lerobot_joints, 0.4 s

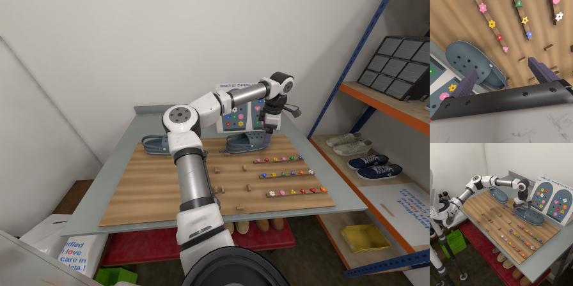R joints -42 106 85 86 74 96 39, 791 -31 176, -1 0 -100, -100 -8 1, 110. Torso joints 651. Base. Camera 250 26 571, 71 23 -66, 31 -95 0
{"j1.pos": -41.6, "j2.pos": 105.7, "j3.pos": 84.8, "j4.pos": 86.4, "j5.pos": 74.3, "j6.pos": 96.4, "j7.pos": 39.1, "grip.pos": 100, "t1.pos": 651.4, "forward.pos": 0.0, "left.pos": 0.0, "turn_left.pos": 0.0}

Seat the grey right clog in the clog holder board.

{"j1.pos": -36.4, "j2.pos": 104.3, "j3.pos": 89.7, "j4.pos": 72.1, "j5.pos": 77.0, "j6.pos": 95.2, "j7.pos": 31.3, "grip.pos": 100, "t1.pos": 651.4, "forward.pos": 0.0, "left.pos": 0.0, "turn_left.pos": 0.0}
